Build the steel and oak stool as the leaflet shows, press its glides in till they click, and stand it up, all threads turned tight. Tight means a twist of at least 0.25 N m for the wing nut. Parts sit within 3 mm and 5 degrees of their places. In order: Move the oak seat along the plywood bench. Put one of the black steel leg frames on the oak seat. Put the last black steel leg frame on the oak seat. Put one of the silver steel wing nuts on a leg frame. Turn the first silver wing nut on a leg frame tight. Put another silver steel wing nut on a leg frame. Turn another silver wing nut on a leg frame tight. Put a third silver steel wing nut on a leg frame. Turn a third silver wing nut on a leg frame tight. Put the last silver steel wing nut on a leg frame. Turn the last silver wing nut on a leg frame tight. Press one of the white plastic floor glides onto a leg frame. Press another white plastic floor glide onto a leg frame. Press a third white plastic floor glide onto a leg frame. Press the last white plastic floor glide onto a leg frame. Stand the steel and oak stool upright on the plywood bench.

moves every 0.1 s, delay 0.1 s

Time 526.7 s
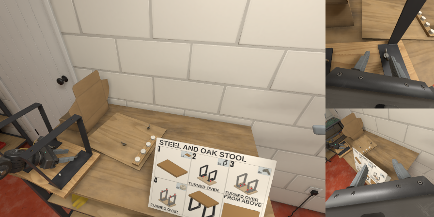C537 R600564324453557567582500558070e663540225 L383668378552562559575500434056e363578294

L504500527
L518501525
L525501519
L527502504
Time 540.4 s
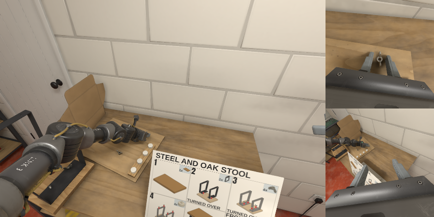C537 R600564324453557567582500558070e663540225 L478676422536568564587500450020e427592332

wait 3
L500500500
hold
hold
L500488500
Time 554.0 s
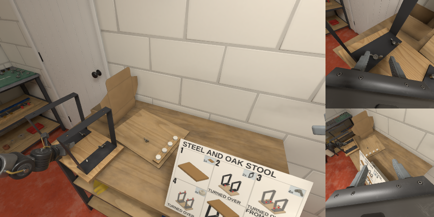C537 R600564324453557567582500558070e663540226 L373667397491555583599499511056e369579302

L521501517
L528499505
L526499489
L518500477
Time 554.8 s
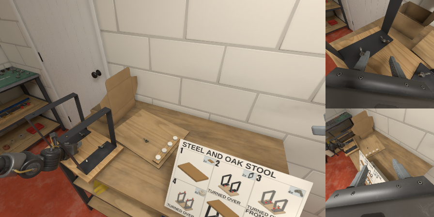C537 R600564324453557567582500558070e663540225 L382667391491555583599500511056e366579299

L474501505
L480500517
L492500527e513503517
L502501529
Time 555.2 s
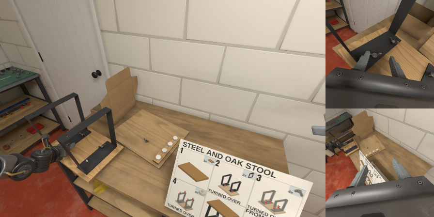C537 R600564324453557567582500558070e663541226 L373667395491555583599499511055e368579301

L514501523
L524501511
L526500495
L522499482
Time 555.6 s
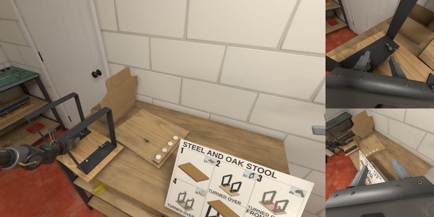C537 R600564324453557567582500558070e663540225 L379668402490555583599500512056e372580305

L512500473
L503501470
L490503475
L478504483
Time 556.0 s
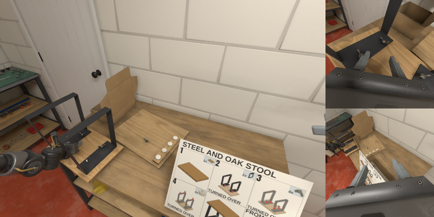C537 R600564324453557567582500558070e663540225 L383667392490555583599500511056e367579300

L473501498
L475501511
L485501522
L495502528
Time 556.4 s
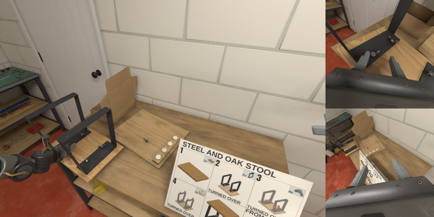C537 R600564324453557567582500558070e663540226 L373668394491555583599499511055e367579300

L509501525
L521501517e513502515
L527500502e507498509
L526499489
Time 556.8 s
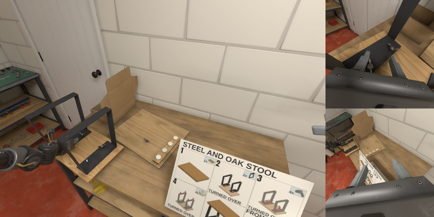C537 R600564324453557567582500558070e663540225 L378668402490555583599500512056e372580305

L518500488
L509501493
hold
hold
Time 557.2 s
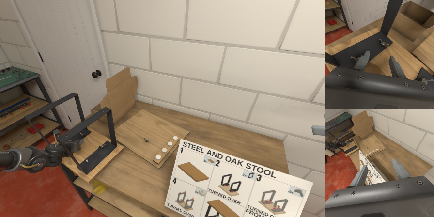C537 R600564324453557567582500558070e663540225 L383668399490555583599500512056e371580305

L500501487
L499501475
L489502473
L480503480
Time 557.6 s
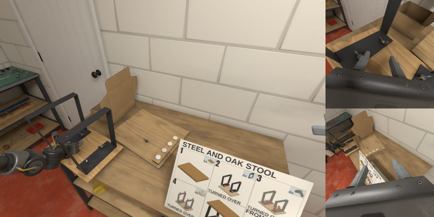C537 R600564324453557567582500558070e663540225 L383668393490555583599500511056e367579300

L473501495
L474501508
L483501519
L495500525
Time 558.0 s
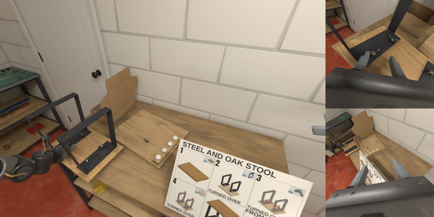C537 R600564324453557567582500558070e663540226 L373668393491555583599499511056e367579300

L504501522
L507500516
hold
L502499502
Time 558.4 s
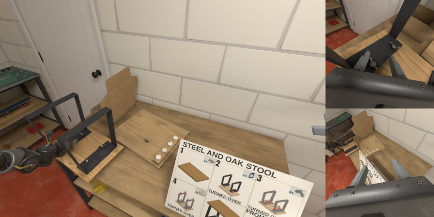C537 R600564324453557567582500558070e663540225 L374668400490555583599500512056e371581303

L494500496
L488500492499499500494
L488501490497496500500
L493502490494492499500
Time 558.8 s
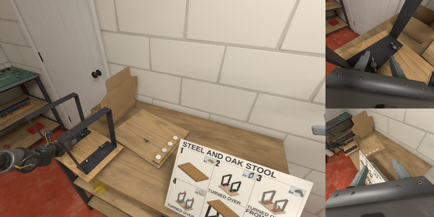C537 R600564324453557567582500558070e663540225 L371668398489556582599500513056e369580302

L498503490491488498500e500489505
L501502489490487497500
L503502489490486497500
L502502488491487498500
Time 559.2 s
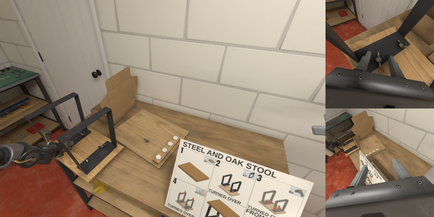C537 R600564324453557567582500558070e663540225 L370669394479566572596499529050e369576304

L501501493494492499500
hold
hold
L500500500500500500460
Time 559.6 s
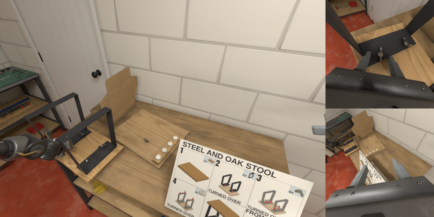C537 R600564324453557567582500558070e663540225 L371670391473571565592500539050e370575305

L500500500500500500460
L500500500500500500460
L500500500500500500460
hold
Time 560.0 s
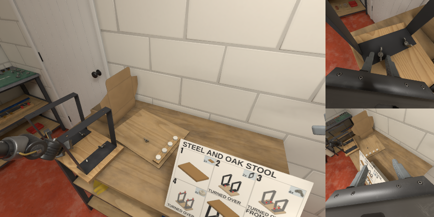C537 R600564324453557567582500558070e663540225 L371670391473571565592500539018e370575305

hold
hold
hold
hold
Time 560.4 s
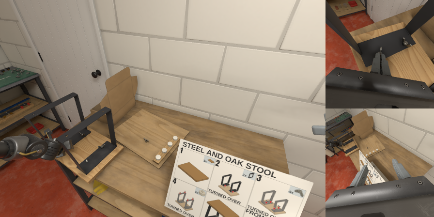C537 R600564324453557567582500558070e663540225 L371670392473571565592500539003e369575305

hold
L498499500500505500500
L498499499500510500500
L497499499500512500500
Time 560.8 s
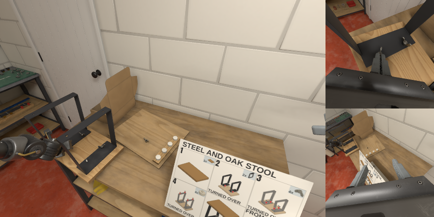C537 R600564324453557567582500558070e663540225 L371670392478571566595500532003e368575304

L497499499500512500500
L497499499500512500500
L497499499500511500500
L497499499500507501500
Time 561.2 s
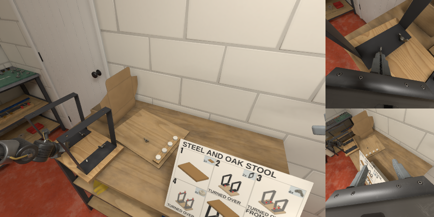C537 R600564324453557567582500558070e663540225 L371670391489571569599499516003e366574301

hold
hold
L500500500500500500500
hold
hold
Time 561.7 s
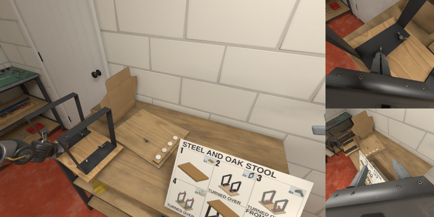C537 R600564324453557567582500558070e663540225 L371670391489571569599500515003e366574301

hold
L499500499500501500531
hold
hold
hold
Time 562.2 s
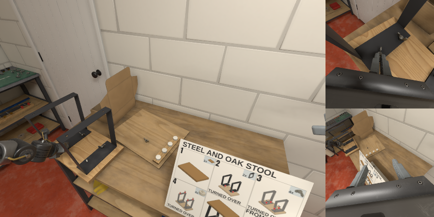C537 R600564324453557567582500558070e663540225 L371670391490571569599500515020e366574301

hold
hold
L501499500
L501489500500501500500
L501477500501502500500
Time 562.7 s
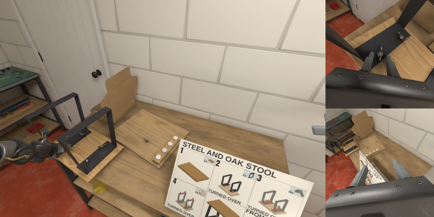C537 R600564324453557567582500558070e663540225 L371670391490572569599500514034e366573300

L507472497501508500500
L515473494502514500500
L519476493502518499500
L520478493502520499500
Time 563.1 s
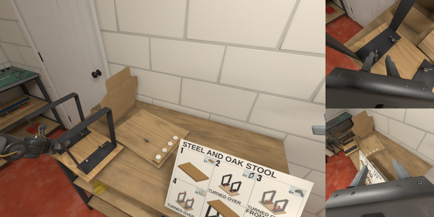C537 R600564324453557567582500558070e663540225 L375659390500570571600500500034e360567294

L519477494502519500500
L517473494502516500500
L513464495501512500500
L508455496500507500500
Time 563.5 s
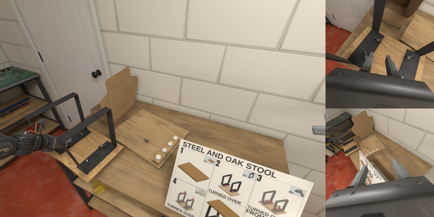C537 R600564324453557567582500558070e663540225 L383648387518568571597500475034e356562287

L503447499500503499500
L501444500
L500443500
L500444500500500500518
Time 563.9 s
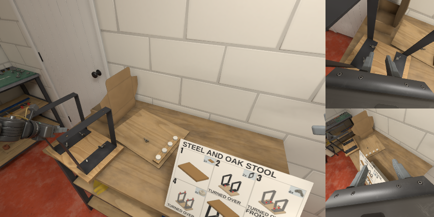C537 R600564324453557567582500558070e663540225 L384625386522568570596500471034e353556280

L504447502
L511454503500501500500
L526466506500502500500
L540480509499502500500e510489521
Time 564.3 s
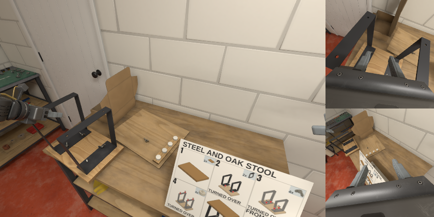C537 R600564324453557567582500558070e663540225 L387604387522567570595500470052e353553281

L550491511499502500500e513488528
L555495512500503500500e516488531
L557497511500504500500e519491534
L556496511500503500500
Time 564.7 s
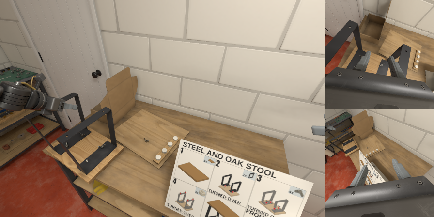C537 R600564324453557567582500558070e663540225 L409600392525568569594500466052e359548293

L556496511500503500500
L556497511500503500500
L557496511500503500500
L557496511500503500500
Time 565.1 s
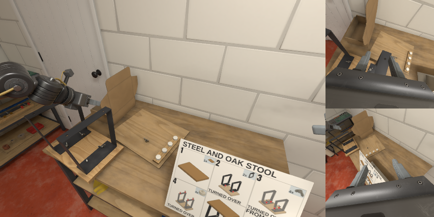C537 R600564324453557567582500557070e663540225 L432599397528568568592500462052e371545309

L557497511500503500500e535491533
L556497512500503500500e538491532
L557496511500504500500e540492530
L555497511500503500500e540496527
